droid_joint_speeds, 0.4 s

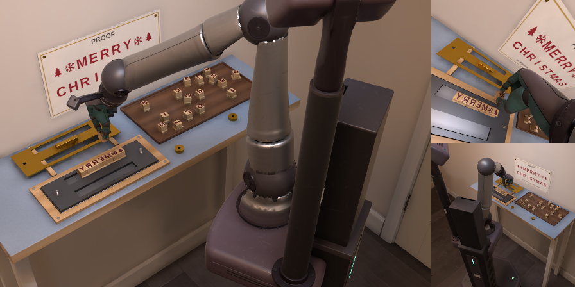R joints 35 12 44 113 -45 39 67, 504 -2 80, -6 3 -100, 88 -48 -7, 5, tips 15 33 124, 17 60 126, 7 46 63, -10 43 56, -22 42 51. Torso joints 567. Base. Camera -205 874 1013, 31 -68 -66, -90 -43 2

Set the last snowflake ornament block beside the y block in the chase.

[-0.57, 0.32, -0.01, -0.22, -0.25, 0.29, 0.45, 1.00, 0.004, 0.002, 0.001, 0.000, 0.000, 0.000, 0.000, 0.000, 0.000, 0.000, 0.000, 0.000, 0.000, 0.000, 0.000, 0.000, 0.000, 0.000, 0.000]
